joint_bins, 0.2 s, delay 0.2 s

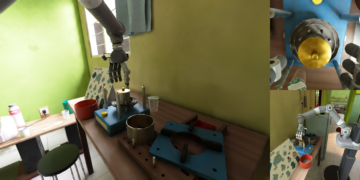R joints 10 40 34 79 -46 79 -78, 681 123 255, 0 0 -100, 15 99 0, 100, tips 0 -63 176, 30 60 178, 0 60 178, -30 60 178. Torso joints 924. Base. Camera 233 -449 400, 67 69 -28, 70 -71 -7

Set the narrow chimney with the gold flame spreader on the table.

126 136 125 129 128 117 134 168 128 128 128 128 128 128 128 128 128 128 128 128 128 128 128 128
